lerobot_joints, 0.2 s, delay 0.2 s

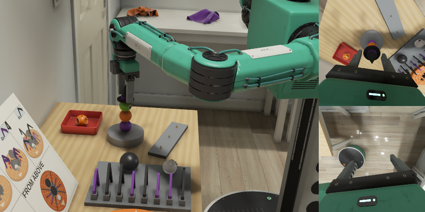R joints 15 106 8 108 -67 106 -160, 401 -528 1154, 0 0 -100, 0 -100 0, 110. L joints 91 28 -87 92 92 -93 -98, 611 91 960, -1 0 -100, -30 96 0, 60. Torso joints 579. Base. Camera 692 1273 1493, -14 -89 -43, -99 14 4
{"right_j1.pos": 15.0, "right_j2.pos": 106.4, "right_j3.pos": 7.6, "right_j4.pos": 108.2, "right_j5.pos": -66.9, "right_j6.pos": 105.9, "right_j7.pos": -159.6, "right_grip.pos": 100, "left_j1.pos": 91.4, "left_j2.pos": 27.6, "left_j3.pos": -87.2, "left_j4.pos": 92.4, "left_j5.pos": 91.5, "left_j6.pos": -93.5, "left_j7.pos": -97.9, "left_grip.pos": 54, "t1.pos": 578.6, "forward.pos": 0.0, "left.pos": 0.0, "turn_left.pos": 0.0}

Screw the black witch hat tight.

{"right_j1.pos": 15.1, "right_j2.pos": 106.4, "right_j3.pos": 7.5, "right_j4.pos": 108.3, "right_j5.pos": -66.9, "right_j6.pos": 105.9, "right_j7.pos": -159.6, "right_grip.pos": 100, "left_j1.pos": 92.6, "left_j2.pos": 27.5, "left_j3.pos": -86.2, "left_j4.pos": 92.1, "left_j5.pos": 92.7, "left_j6.pos": -95.0, "left_j7.pos": -98.0, "left_grip.pos": 54, "t1.pos": 578.7, "forward.pos": 0.0, "left.pos": 0.0, "turn_left.pos": 0.0}
